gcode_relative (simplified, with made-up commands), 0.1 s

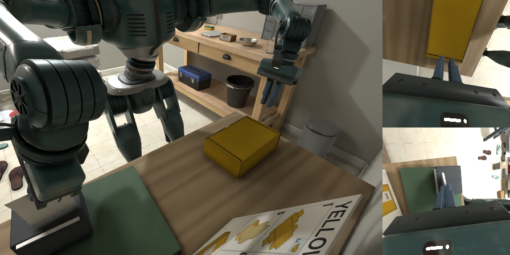R 501 -444 1018, -40 -34 -85, -90 0 43, 0. L 521 162 987, 0 -18 -98, -100 -3 1, 12. Base. Camera 797 -393 1286, -61 53 -59, 64 77 3

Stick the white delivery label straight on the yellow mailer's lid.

T1 G91 G1 X-1.8 Y19.4 Z0.1 A0.0 B-0.1 C7.0 S0.0
